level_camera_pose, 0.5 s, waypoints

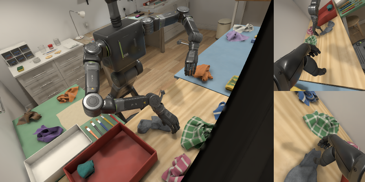R 62 789 579, -10 99 6, 86 11 -49, 48, tips 15 15 124, 21 78 125, 4 78 125, -13 79 122, -27 80 110. L 246 650 913, -3 100 -6, 42 7 91, 62, tips 15 -8 124, 21 -85 125, 4 -85 125, -13 -86 122, -28 -88 110. Base. Camera 1619, -11 64 76, 99 17 0
R516697395490599506586511451048t500500500i500500500m500500500r500500500l500500500 L561663478497600494542507591062t500500500i500500500m500500500r500500500l500500500 B500500500

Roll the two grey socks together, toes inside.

R515701395487599507586515451031t501515498i500493499m500496499r500494500l500495500
